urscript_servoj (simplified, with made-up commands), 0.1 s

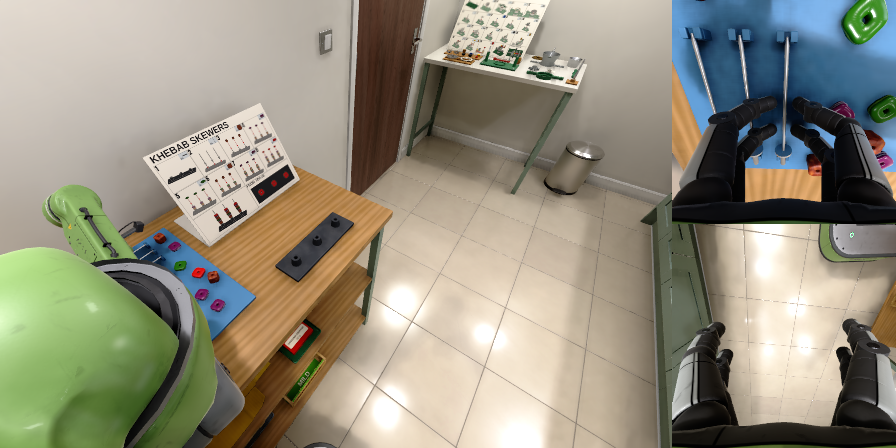R joints 40 -9 34 85 125 141 -5, 369 -437 800, 0 0 -100, 0 100 0, 126, tips 18 -74 147, 18 74 147, -18 74 147, -18 -74 147. L joints 74 33 29 43 48 -132 57, 231 739 888, 0 0 -100, -12 -99 0, 16, tips 18 16 146, 18 -16 147, -18 -16 147, -18 16 146. Torso joints 701. Base. Head 29 46. Camera 103 41 1549, 61 33 -72, 48 -88 0
right: servoj([0.6952, -0.1647, 0.5992, 1.4756, 2.1849, 2.4639, -0.0811])
right: rq_move(0)
right: set_thumb([0.018, -0.074, 0.147])
right: set_index([0.018, 0.074, 0.147])
right: set_middle([-0.018, 0.074, 0.147])
right: set_ring([-0.018, -0.074, 0.147])
left: servoj([1.3001, 0.5702, 0.5050, 0.7544, 0.8419, -2.3009, 0.9928])
left: rq_move(222)
left: set_thumb([0.018, 0.016, 0.146])
left: set_index([0.018, -0.016, 0.147])
left: set_middle([-0.018, -0.016, 0.147])
left: set_ring([-0.018, 0.016, 0.146])
set_torso([0.701])
set_base([0.000, 0.000, 0.0000])
set_head([0.4980, 0.8006])

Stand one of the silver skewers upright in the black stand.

right: servoj([0.6961, -0.1645, 0.5984, 1.4757, 2.1862, 2.4628, -0.0810])
left: servoj([1.2993, 0.5701, 0.5106, 0.7517, 0.8473, -2.3078, 0.9989])
left: rq_move(236)
left: set_thumb([0.018, 0.012, 0.146])
left: set_index([0.018, -0.011, 0.147])
left: set_middle([-0.018, -0.011, 0.147])
left: set_ring([-0.018, 0.012, 0.146])
set_base([0.000, 0.000, -0.0001])
set_head([0.4958, 0.8005])
